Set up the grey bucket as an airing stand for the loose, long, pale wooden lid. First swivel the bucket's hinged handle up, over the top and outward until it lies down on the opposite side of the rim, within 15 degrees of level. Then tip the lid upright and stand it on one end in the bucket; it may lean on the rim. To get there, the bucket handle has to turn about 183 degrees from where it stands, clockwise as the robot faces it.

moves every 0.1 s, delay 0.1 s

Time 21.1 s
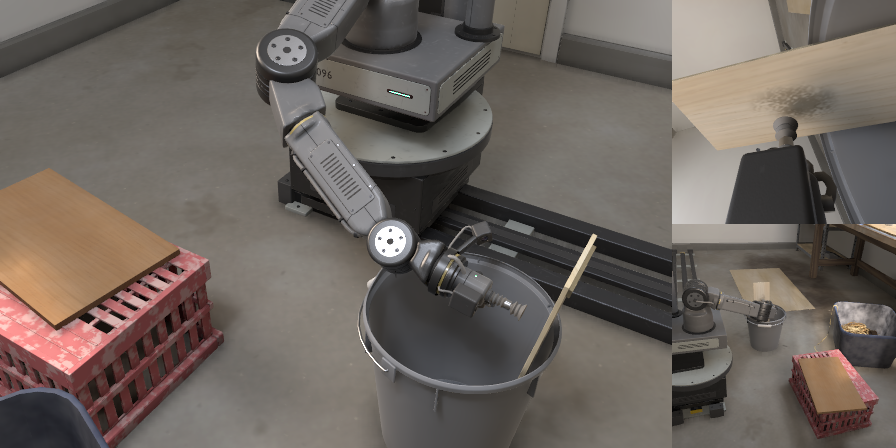C537 R556660427583515447487599507040e472619522

R479462513
R488477508
R496492503
hold
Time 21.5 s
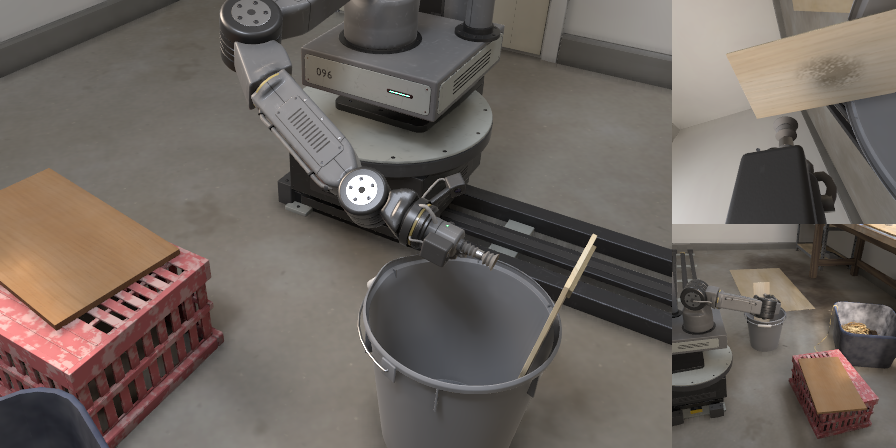C537 R551650431583515447487599508040e465611525

R500500499500500500500
hold
R500500500
hold
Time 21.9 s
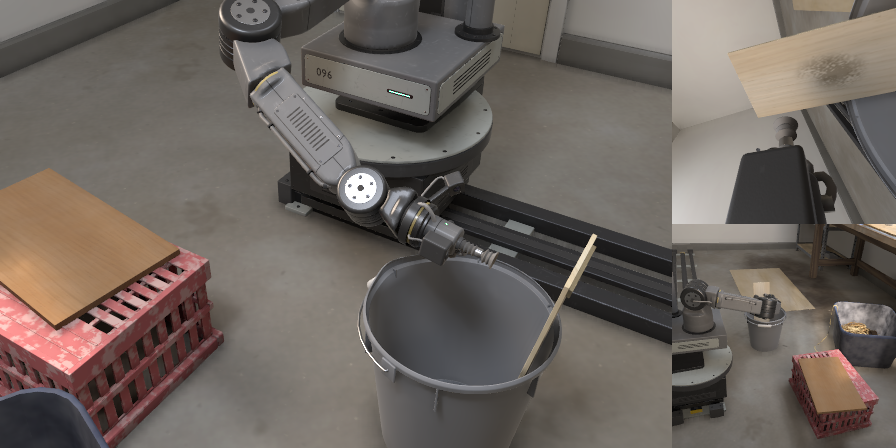C537 R551650431583515447487599508040e465611525

hold
hold
hold
hold
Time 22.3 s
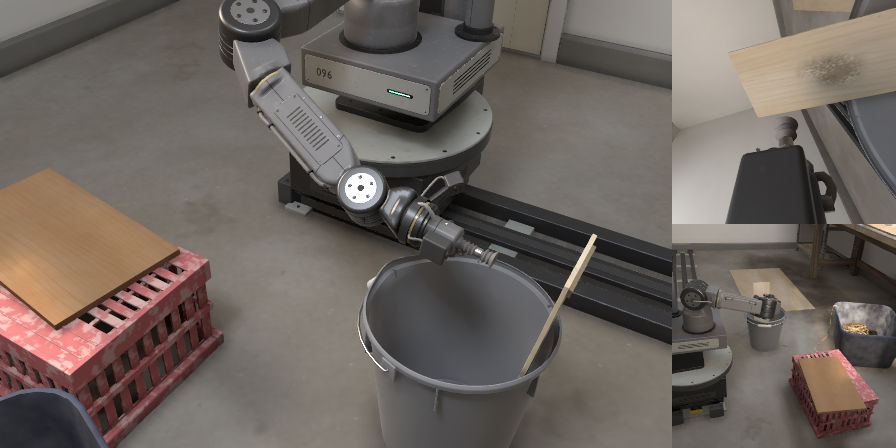C537 R551650431583515447487599508040e465610525

done
